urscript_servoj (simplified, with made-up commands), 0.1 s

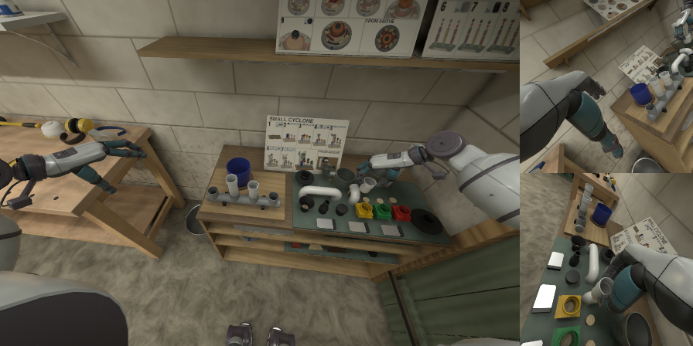R joints 44 65 -40 96 97 -65 -51, 613 -400 187, 0 -1 -100, 41 91 -1, 38, tips 21 29 153, 30 88 155, 5 87 154. L joints -13 41 46 126 87 -69 -29, 444 482 335, 36 -20 -91, -79 45 -41, 119, tips 21 14 152, 30 -130 154, 6 -130 154. Torso joints 557. Base. Camera 121 8 754, 65 7 -75, 11 -99 0
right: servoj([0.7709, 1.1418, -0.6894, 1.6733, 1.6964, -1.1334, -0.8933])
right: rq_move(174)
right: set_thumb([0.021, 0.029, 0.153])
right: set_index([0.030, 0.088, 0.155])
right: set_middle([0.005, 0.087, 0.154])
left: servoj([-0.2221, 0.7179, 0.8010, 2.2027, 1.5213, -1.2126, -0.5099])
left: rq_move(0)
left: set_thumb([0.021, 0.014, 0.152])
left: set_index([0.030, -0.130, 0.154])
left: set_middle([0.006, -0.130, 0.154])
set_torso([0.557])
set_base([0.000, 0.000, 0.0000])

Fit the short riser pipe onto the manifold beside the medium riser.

right: servoj([0.7692, 1.1278, -0.7159, 1.7940, 1.5901, -1.0585, -0.6846])
right: rq_move(206)
right: set_thumb([0.025, 0.062, 0.143])
right: set_index([0.029, 0.064, 0.148])
right: set_middle([0.006, 0.076, 0.151])
